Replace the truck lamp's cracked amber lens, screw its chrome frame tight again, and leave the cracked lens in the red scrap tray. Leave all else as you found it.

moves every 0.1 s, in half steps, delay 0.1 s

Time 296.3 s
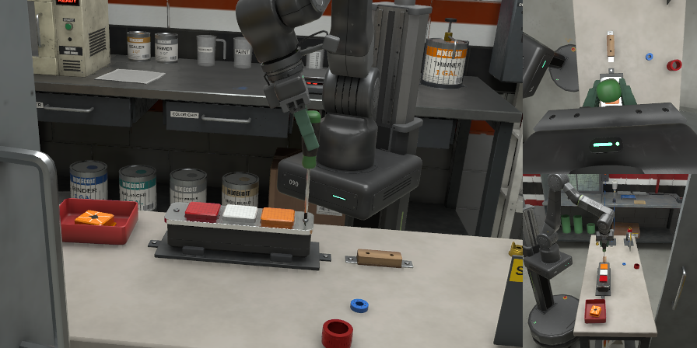C521 R527584500540591499497500400032e545480569

R501496503
R501486503
R499470502
R493454502
R464450507
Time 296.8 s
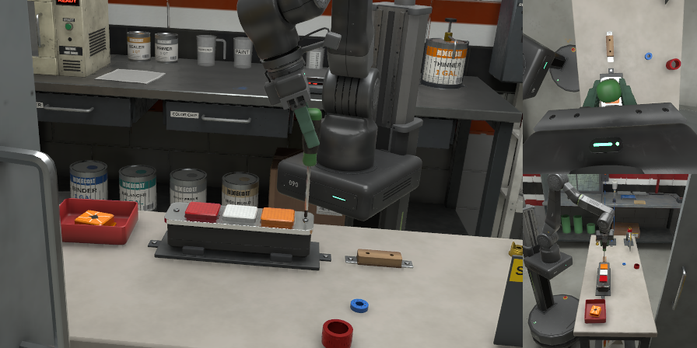C521 R527580500540592498494500400032e546480570

R430470509
R401484508500500500500
R387494510
R385500511
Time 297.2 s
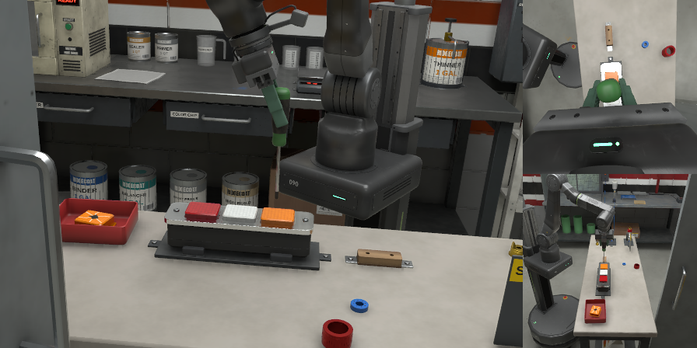C521 R511574502540592497494500400032e541481570

R385502511
R385500511
R387500510
R396502508
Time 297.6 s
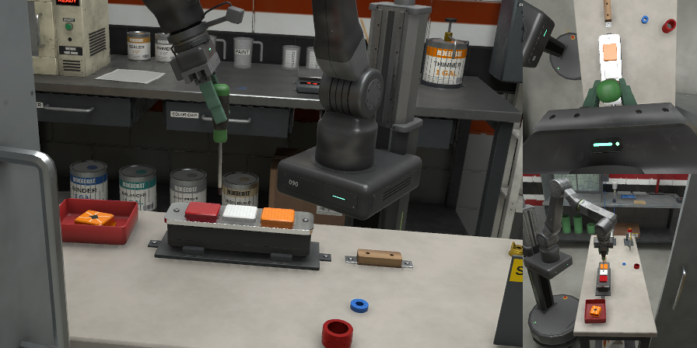C521 R485575504540592498494500400032e528486564

R411508509
R443518507
R477526505
R497518501
